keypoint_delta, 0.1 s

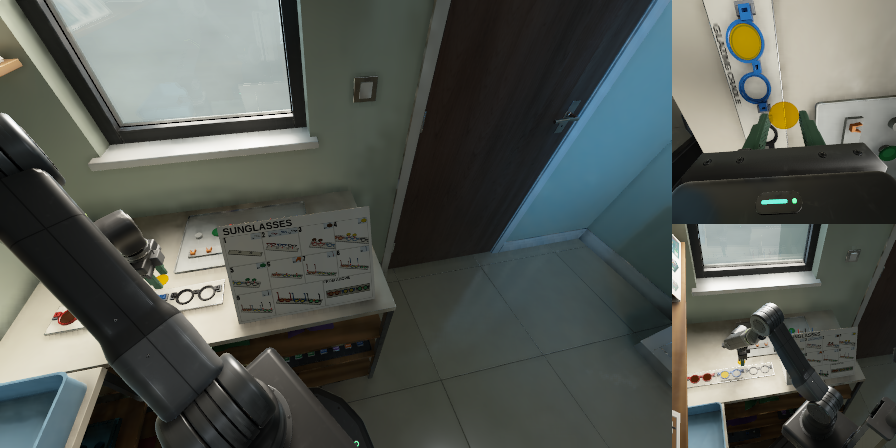R -542 708 465, 1 100 1, -19 0 98, 43. Base. Head -46 45. Camera 777, 0 71 70, 100 0 0

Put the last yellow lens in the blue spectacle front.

R480513460497500502498500493 B500500500
